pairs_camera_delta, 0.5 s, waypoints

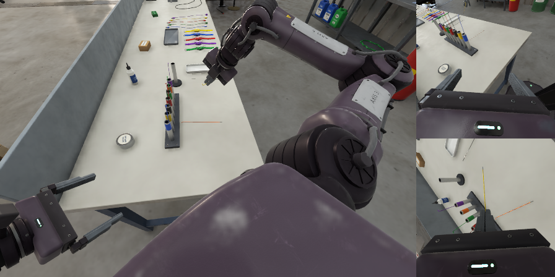R 1 -224 628, -42 20 89, 69 71 17, 1. L -247 139 374, 50 -20 84, 68 70 -23, 110. Camera 551, 0 -59 -80

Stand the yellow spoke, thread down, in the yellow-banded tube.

R: position x=-66 y=+24 z=-120 rotation rx=-25.8 ry=-13.6 rz=+14.6 grip=-1 | L: position x=+0 y=+0 z=+0 rotation rx=+0.1 ry=+0.0 rz=+0.0
